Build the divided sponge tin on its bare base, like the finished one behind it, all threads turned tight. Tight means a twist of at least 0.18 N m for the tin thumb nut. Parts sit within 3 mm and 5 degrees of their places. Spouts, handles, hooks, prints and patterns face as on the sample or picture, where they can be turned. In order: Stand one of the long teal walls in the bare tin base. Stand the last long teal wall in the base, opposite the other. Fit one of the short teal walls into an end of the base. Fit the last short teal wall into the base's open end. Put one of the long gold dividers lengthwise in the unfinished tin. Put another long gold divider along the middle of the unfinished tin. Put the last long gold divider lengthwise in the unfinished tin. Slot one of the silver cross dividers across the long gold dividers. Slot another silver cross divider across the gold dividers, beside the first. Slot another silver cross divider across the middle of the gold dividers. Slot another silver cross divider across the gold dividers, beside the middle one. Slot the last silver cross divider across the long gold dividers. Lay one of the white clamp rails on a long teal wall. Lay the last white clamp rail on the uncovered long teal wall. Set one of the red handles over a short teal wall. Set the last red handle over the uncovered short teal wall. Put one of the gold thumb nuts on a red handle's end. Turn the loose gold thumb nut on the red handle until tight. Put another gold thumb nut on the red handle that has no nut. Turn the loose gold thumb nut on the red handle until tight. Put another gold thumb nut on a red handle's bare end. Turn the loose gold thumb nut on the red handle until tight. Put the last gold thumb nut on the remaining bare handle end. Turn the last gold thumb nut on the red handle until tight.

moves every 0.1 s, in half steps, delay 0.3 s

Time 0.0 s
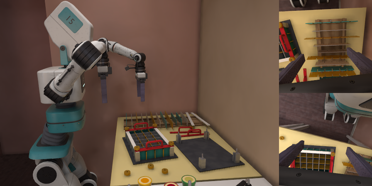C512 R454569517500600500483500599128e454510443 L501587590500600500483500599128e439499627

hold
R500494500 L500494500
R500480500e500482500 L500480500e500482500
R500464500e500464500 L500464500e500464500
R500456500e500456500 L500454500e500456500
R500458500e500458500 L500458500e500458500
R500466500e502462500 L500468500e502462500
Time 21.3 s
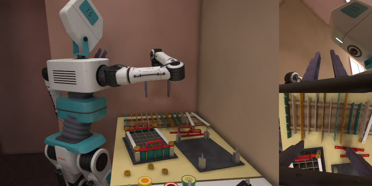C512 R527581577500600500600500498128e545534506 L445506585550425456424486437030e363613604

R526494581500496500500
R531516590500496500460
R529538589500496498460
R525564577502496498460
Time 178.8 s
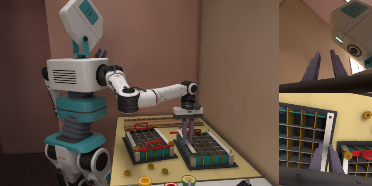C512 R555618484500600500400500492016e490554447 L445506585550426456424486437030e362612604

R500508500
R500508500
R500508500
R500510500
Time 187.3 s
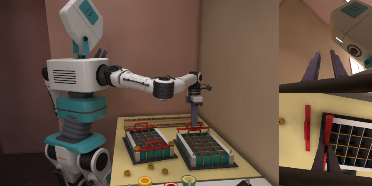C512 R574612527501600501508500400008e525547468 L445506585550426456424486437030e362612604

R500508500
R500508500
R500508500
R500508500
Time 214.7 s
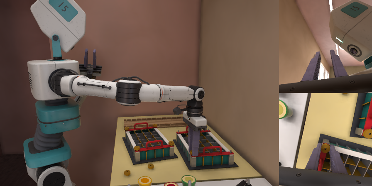C512 R557619462500600500480500598025e491541427 L437506533521426437402486483030e374612590

R500500500500606500500
R500500500500606500500
R500500500500606500500
R500500500500606500500
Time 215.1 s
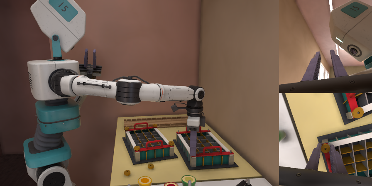C512 R557619462500600500549500587025e492540427 L437506533521425437402486483030e375612590

R500500500500606500500
R500500500500606500500
R500500500500604500500
R500500500500604500500
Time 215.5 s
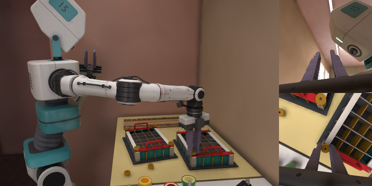C512 R557619462500600500597500525025e492541427 L437506533521425437402486483030e375612591

R500500500500606500500e502492500
R500500500500606500500
R500500500500606500500
R500500500500606500500
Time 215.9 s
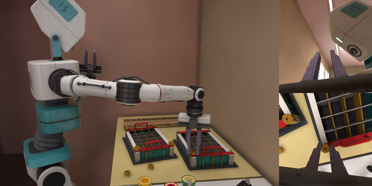C512 R557619462500600500586500449025e492540427 L437506533521426437402486483030e375612591

R500500500500606500500
R500500500500606500500
R500500500500606500500
R500500500500606500500
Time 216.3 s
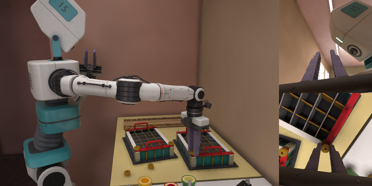C512 R557619462500600500523500403025e492540427 L437506533521426437402486483030e375612591

R500500500500606500500e502492500
R500500500500606500500
R500500500500606500500
R500500500500606500500
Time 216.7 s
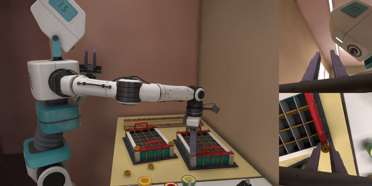C512 R557619462500600500446500416025e492540427 L437506533521426437402486483030e375612590

R500500500500604500500
R500500500500604500500
R500500500500606500500
R500500500500606500500
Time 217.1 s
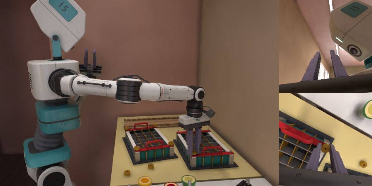C512 R557619462500600500402500479025e492540427 L437506533521426437402486483030e374612590

R500500500500598500510
R500500500500560500500
R500500500500510500500
R500500500500456500500e502494500
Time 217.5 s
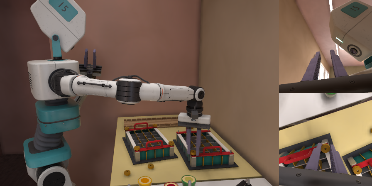C512 R557619462500600500415500553025e492540427 L437506533521425437402486483030e374612590

R500500500500414500500
R500500500500398500500
R500502500498396500500
R500500500500396500500
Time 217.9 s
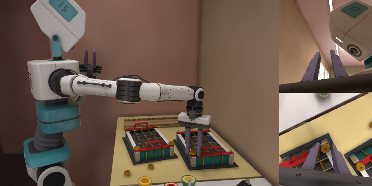C512 R557619462500600500402500521035e492539427 L436506533521425437402486483030e374612590

R500500500500394500500
R500500500500394500500
R500500500500396500500
R500500500500396500500e502496500
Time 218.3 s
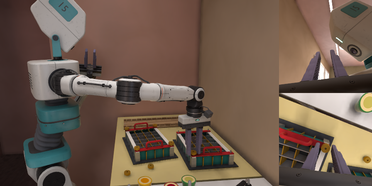C512 R557619461500600500411500454035e492540427 L437506533521425437402486483030e374612590

R500500500500396500500
R500500502500396500500
R500500500500394500500
R500500498500394500500
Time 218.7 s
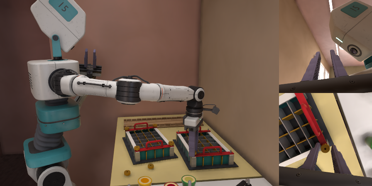C512 R557619462500600500470500405035e492540427 L437506533521426437402486483030e374612590

R500500498500396500500
R500500500500396500500
R500500500500396500500e502496500
R500500500500396500500
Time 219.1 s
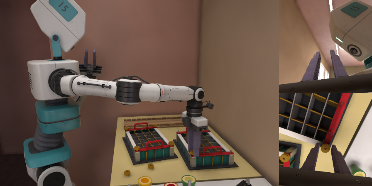C512 R557619461500600500547500412035e491541426 L437506533521426437402486483030e374612590

R500500502500396500500
R500500500500394502500
R500500500500394502500
R500500500500396500500
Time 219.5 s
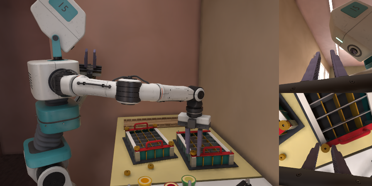C512 R557619462500600500596500471035e491540426 L437506533521425437402486483030e374612590

R500500500500396500500
R500500500500396500500e502492500
R500500500500396500500
R500498500500396500500
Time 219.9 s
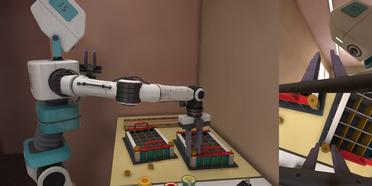C512 R557619461500600500588500547035e492541427 L436506533521426437402486483030e375612590

R500500500500394500500
R500500500500394500500
R500500500500402500484
R500500500500436500500
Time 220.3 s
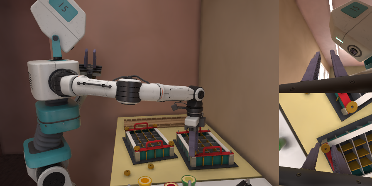C512 R557619462500600500528500596035e492540427 L437506533521426437402486483030e375612591

R500502498498474500500
hold
hold
hold
